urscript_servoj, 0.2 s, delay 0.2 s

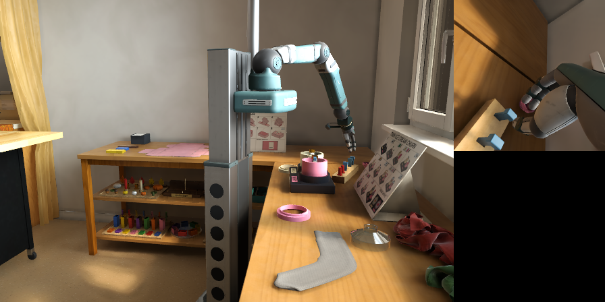R joints -65 74 73 -6 -22, 343 616 871, 23 -4 -97, 14 99 -1, 26, tips 15 26 125, 21 68 126, 4 67 125. Torso joints 815. Base. Camera 491 -1363 1224, -40 90 -19, 91 40 -1
servoj([-1.1375, 1.2929, 1.2766, -0.1034, -0.3757])
rq_move(185)
set_thumb([0.015, 0.026, 0.125])
set_index([0.021, 0.068, 0.126])
set_middle([0.004, 0.067, 0.125])
set_torso([0.815])
set_base([0.000, 0.000, 0.0000])

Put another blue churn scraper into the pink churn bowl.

servoj([-1.1406, 1.3059, 1.2546, -0.1030, -0.3749])
rq_move(186)
set_base([0.000, 0.000, 0.0003])
